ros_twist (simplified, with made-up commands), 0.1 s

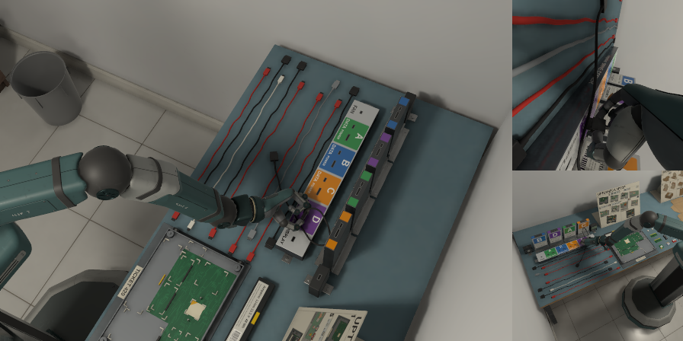R 570 -517 48, 8 -83 -55, 100 6 5, 7, tips 12 32 106, 19 63 109, 7 45 63. Base. Camera 98 -796 1431, 34 30 -89, 55 -83 -7

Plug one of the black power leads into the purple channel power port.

twist: {linear: {x: 0.003, y: -0.003, z: -0.010}, angular: {x: 0.00, y: 0.00, z: 0.00}}
gripper: {position: 0.000}
thumb: {thumb_x: 0.000, thumb_y: 0.000, thumb_z: 0.000}
index: {index_x: 0.000, index_y: 0.000, index_z: 0.000}
middle: {middle_x: 0.000, middle_y: 0.000, middle_z: 0.000}
cmd_vel: {linear: {x: 0.000, y: 0.000}, angular: {z: 0.00}}
